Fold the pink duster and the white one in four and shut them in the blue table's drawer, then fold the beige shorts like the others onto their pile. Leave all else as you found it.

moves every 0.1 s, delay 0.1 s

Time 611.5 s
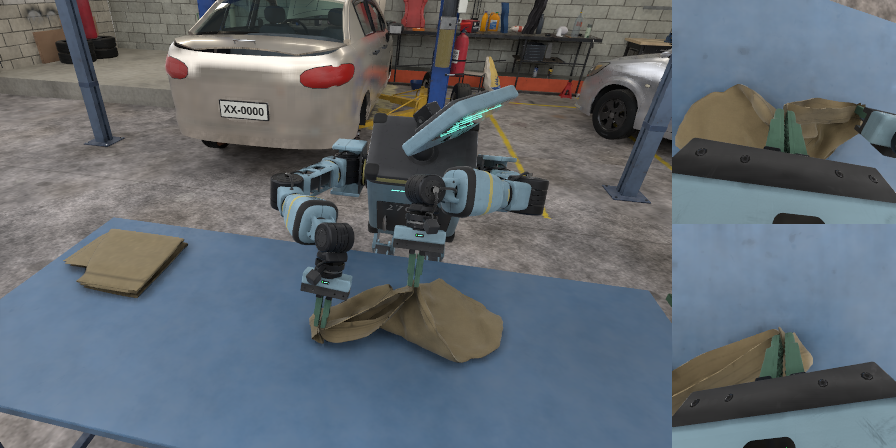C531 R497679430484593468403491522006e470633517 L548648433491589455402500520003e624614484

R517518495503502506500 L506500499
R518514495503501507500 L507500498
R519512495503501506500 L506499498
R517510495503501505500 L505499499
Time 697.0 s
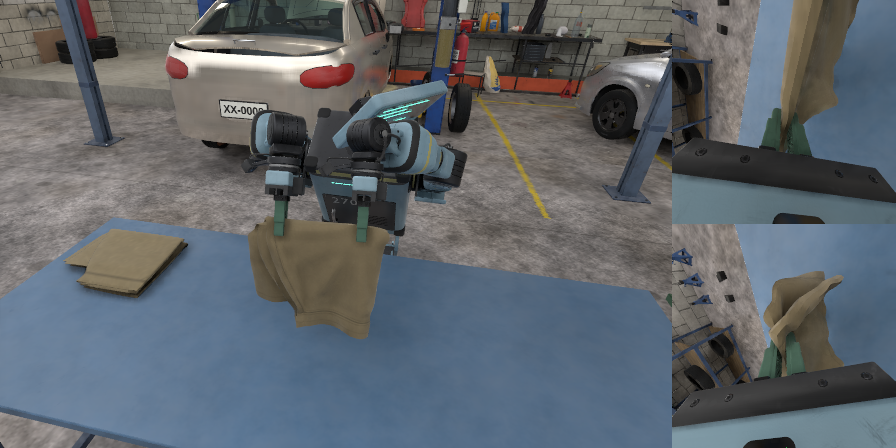C531 R473617436495589454510546588008e454603527 L515617431495588454510547588010e572603499

B500489499
B499487499
B499484499
B499482499
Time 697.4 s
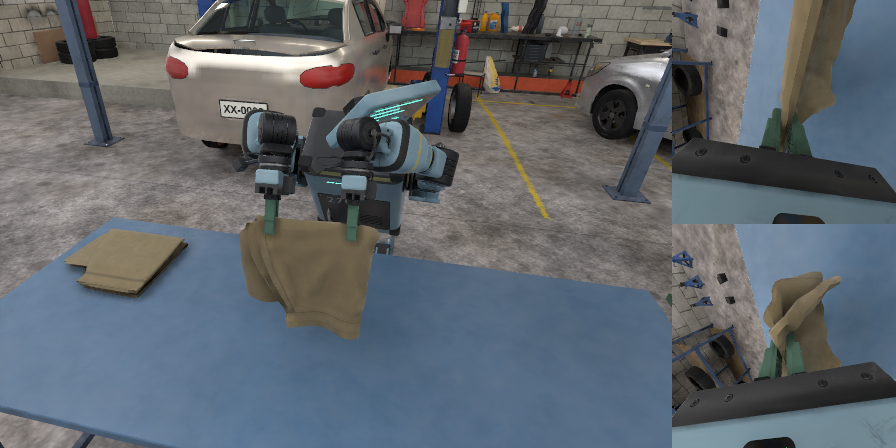C531 R467617438495589454510546588008e448603529 L509617433495588454510547588010e567603500

B500480498
L500500500 B500478498
B499476498
B499475498
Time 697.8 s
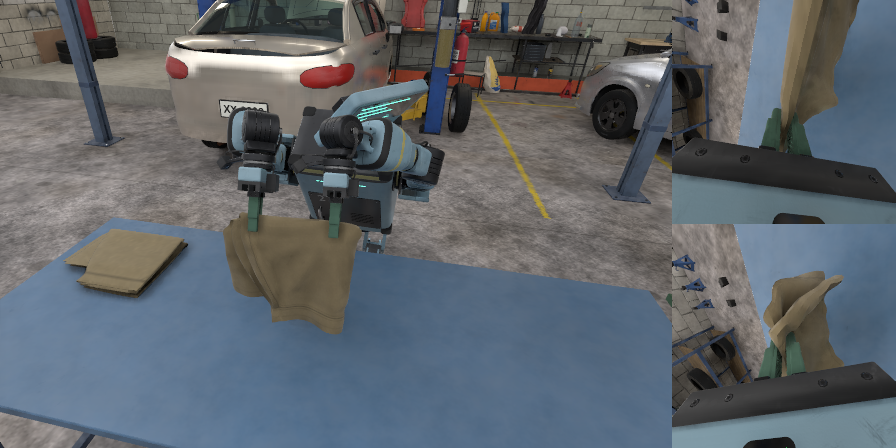C531 R457617440494589454511546588008e439603532 L499617435495588454511547588010e557603502

B499473497
B499471497
B499469497
B499468498
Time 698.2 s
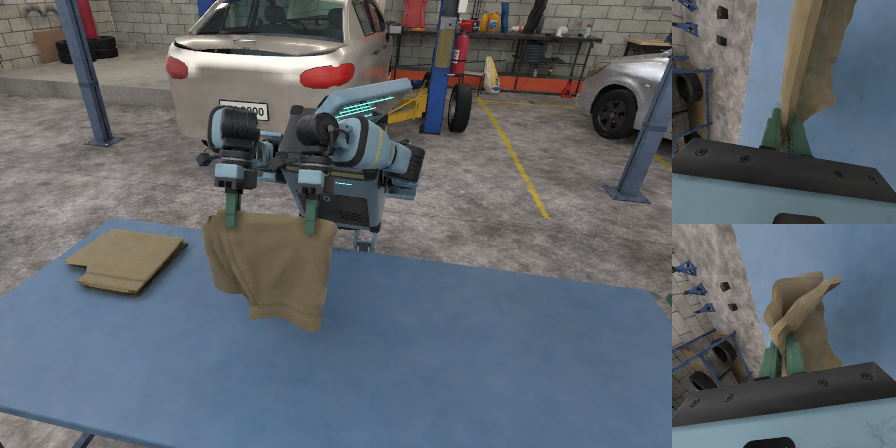C531 R445617444494589454511546588008e430603535 L487617438494588454512547588010e548603504

R499499500 B499466498
B499465497
B499464496
B499463497
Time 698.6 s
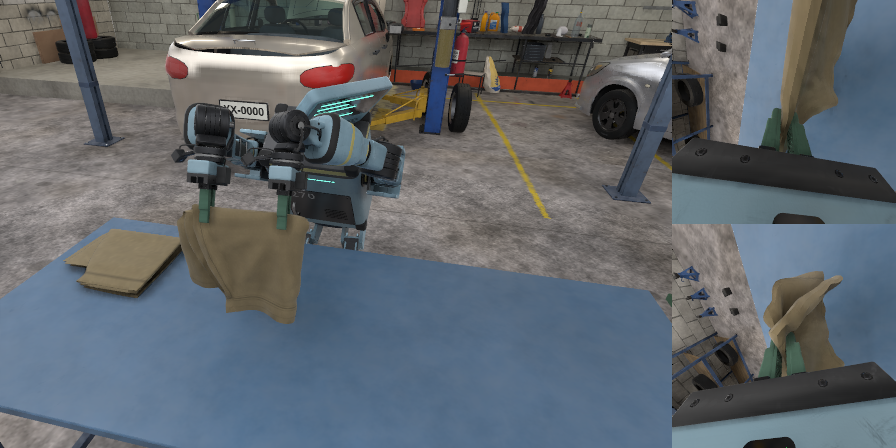C531 R427617449494589454512546588008e411603541 L469617443494588454512547588010e529603509

B499462497
B499461497
B499460496
B499460496
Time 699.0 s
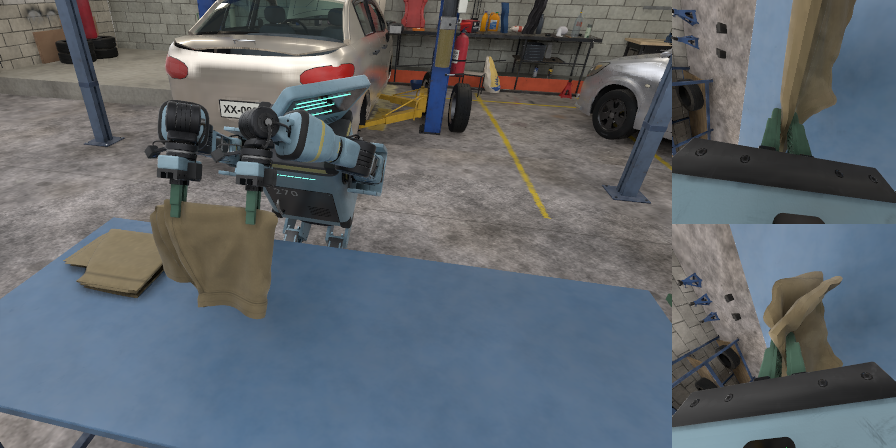C531 R410617454493589454513546588008e394603546 L452617448493588454513547587010e511603514

B499460497
B499460497
B499460497
B499459496
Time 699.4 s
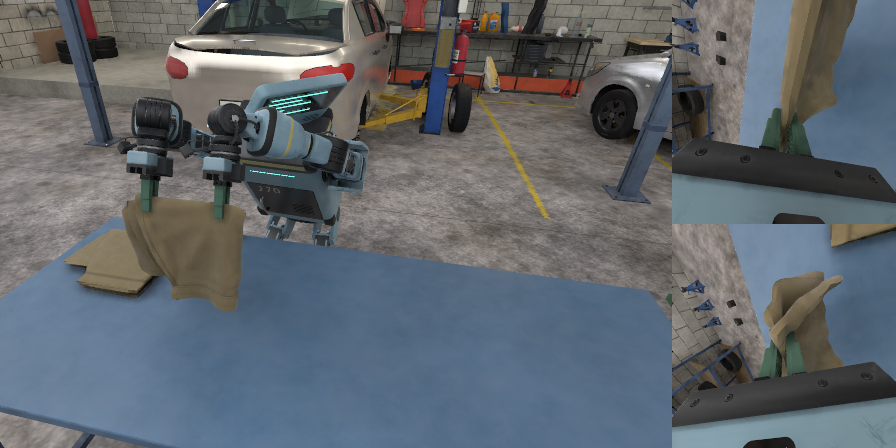C531 R393617459493589454514546587008e381603551 L435617453493588454514547587010e498603517

B499459496
B499460497
B499460497
B498461497
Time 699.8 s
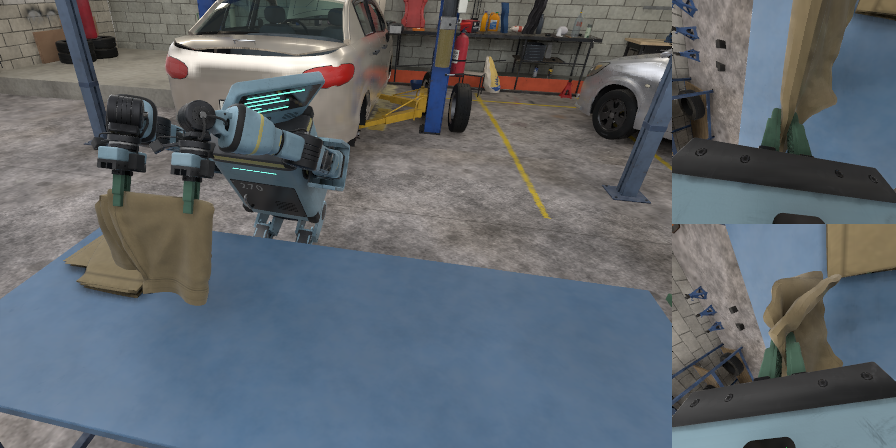C531 R373617466492589454515546587008e359603558 L415617459492588454515547587010e476603523

B498462496
B499463497
B499464497
B499465497
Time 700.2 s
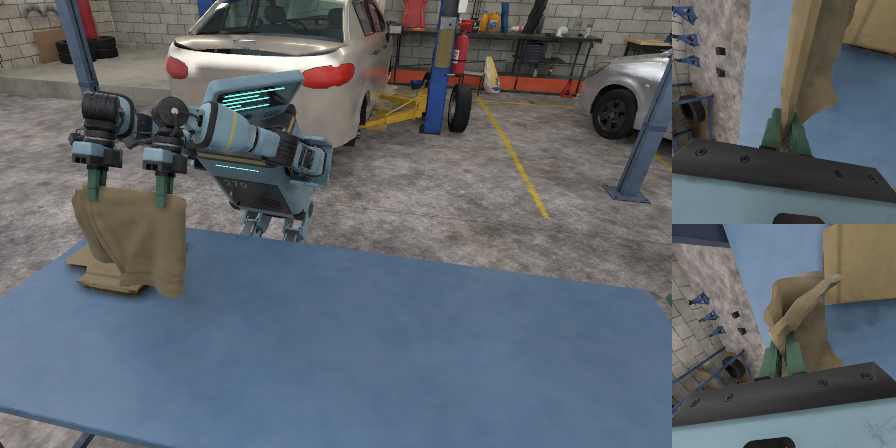C531 R356617472492589454516546587008e343603564 L397617465492588454516547587010e459603528

B499466497
B499468497
B499469497
B500471498
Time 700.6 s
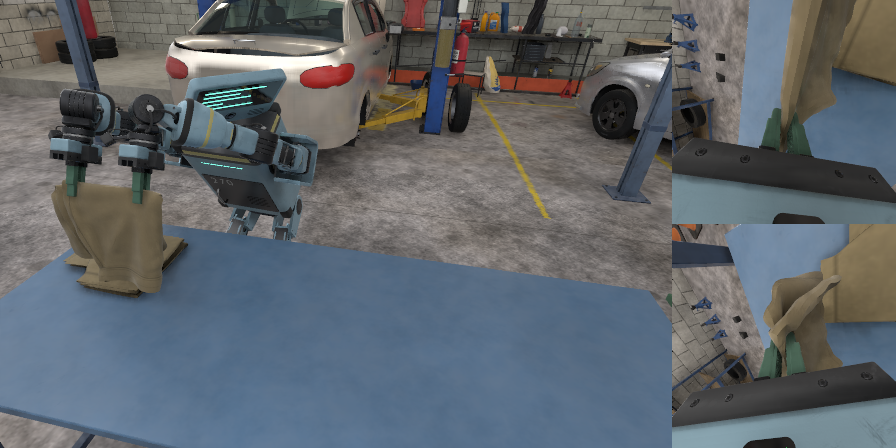C531 R342617477492589454517546587008e333603568 L384617469492588454517547587010e448603531

B500472498
B499474498
B499476498
B499478498
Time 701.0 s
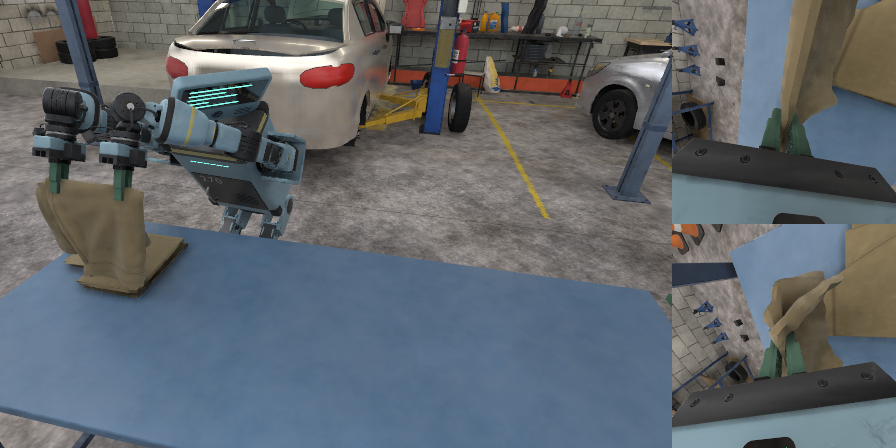C531 R330617481491589454517546587008e320603573 L372617473491588454517547587010e436603535

B499479498
B500481498
B500484499
B500487499
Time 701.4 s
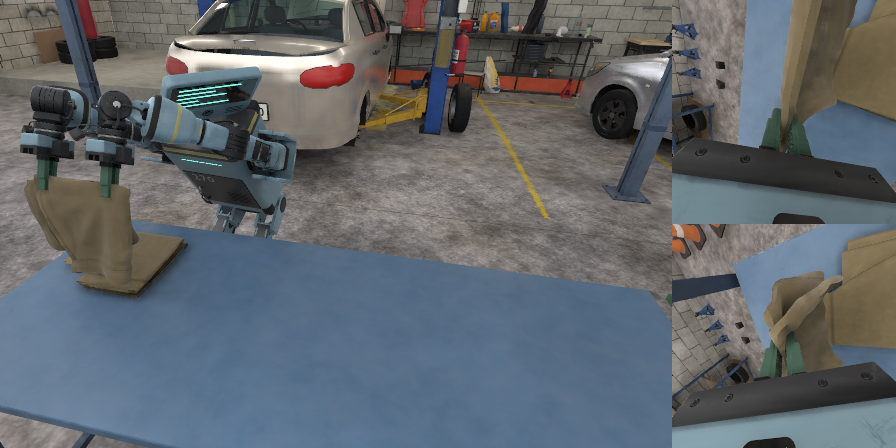C531 R320617485491589454518546587008e310603577 L362617476491588454518547587010e425603539

B499489499
B499491499
B500493499
B500495500
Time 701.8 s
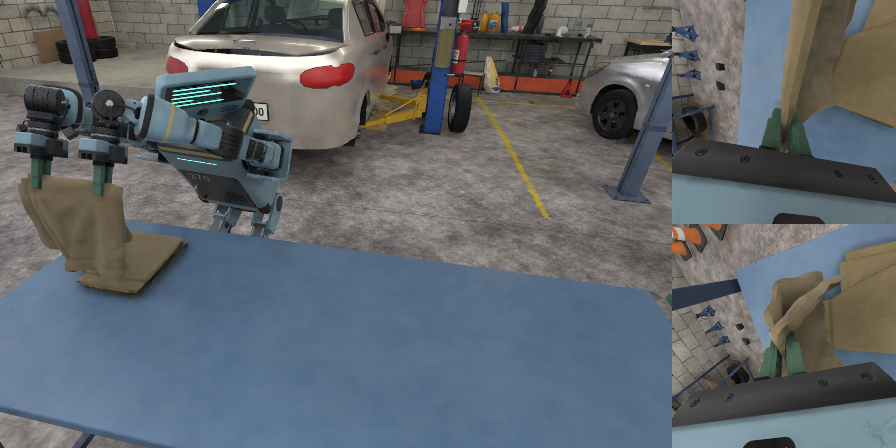C531 R316617486491589454518546587008e307603579 L358617478491588454518547587010e422603540

hold
hold
hold
hold
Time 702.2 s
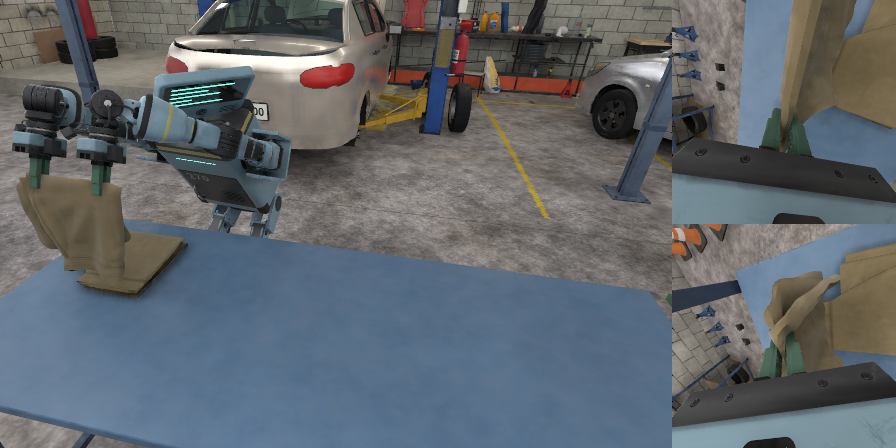C531 R316617487491589454518546587008e305603579 L357617478491588454518547587010e421603540

hold
hold
hold
hold
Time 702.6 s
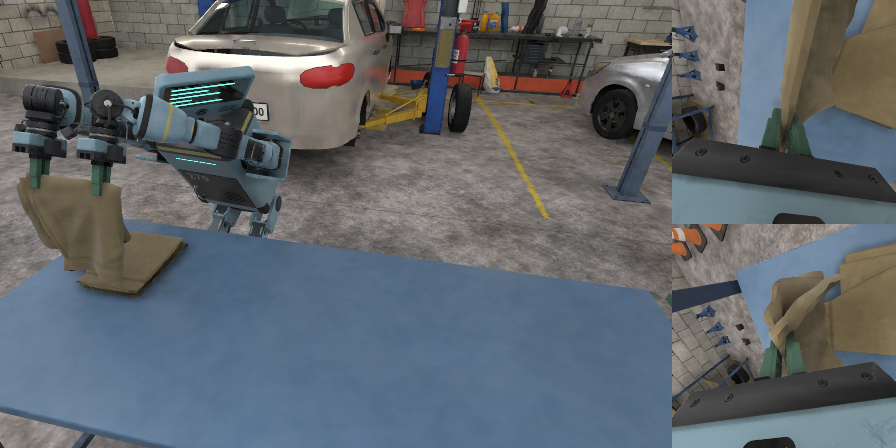C531 R316617486491589454518546587008e305603579 L357617478491588454518547587010e421603540

hold
hold
hold
hold
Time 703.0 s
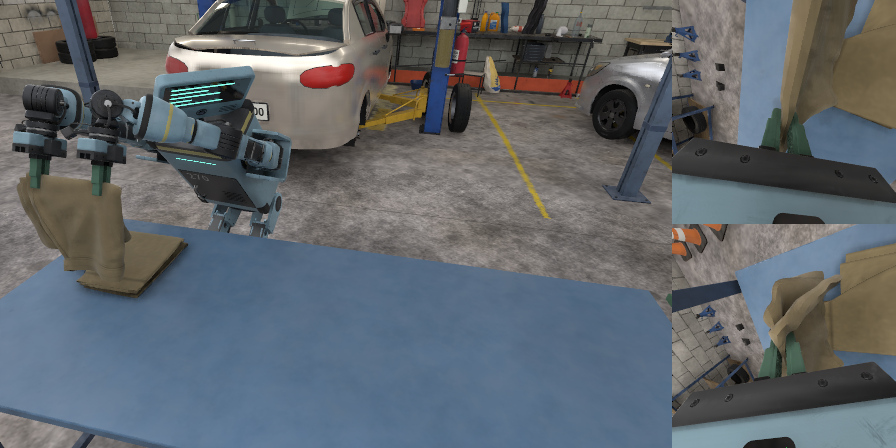C531 R316617486491589454518546587008e305603579 L357617478491588454518547587010e421603540

hold
R499500498 L499500498
R498500496499500500500 L498500495499500500500
R496501491497500501500 L497501491497500501500
R494501487496500502500 L495502488496500501500
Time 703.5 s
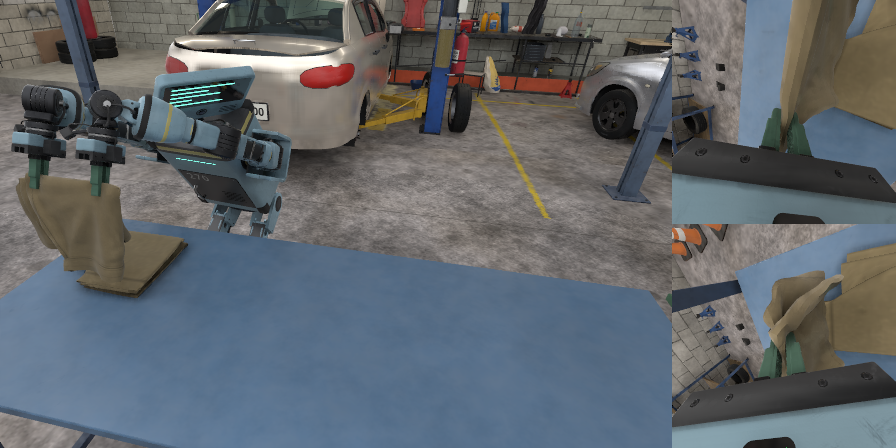C531 R315617486491588454518547587008e307603579 L357617477491588454518547586010e419603540

R493502484495500502500 L494503483495500501500
R492504481494500502500 L493504480494500502500
R491506480493500502500 L492505479493500502500
R492506481492500502500 L493507480492500502500
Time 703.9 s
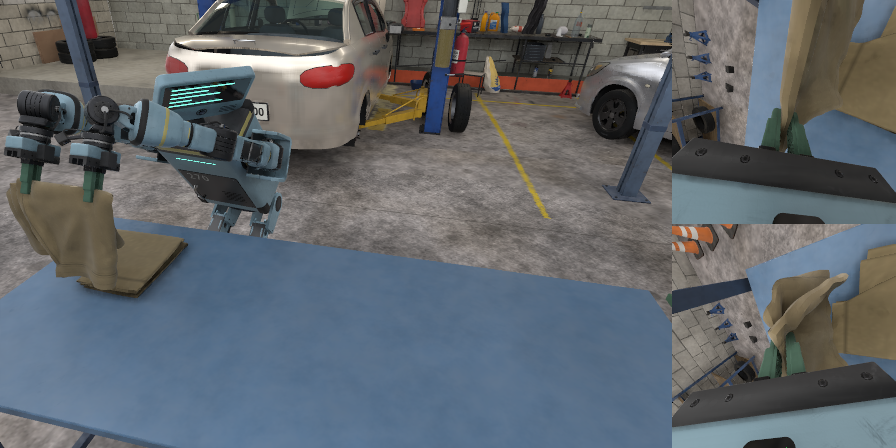C531 R313619478489584447516554583008e312606576 L354618469489584447517554582010e415606540

R492507482492501502500 L493508482492500502500
R493509483493501502500 L494509484493500502500
R495509485493500502500 L495510485493500502500
R496510486493500502500 L496510486493500502500
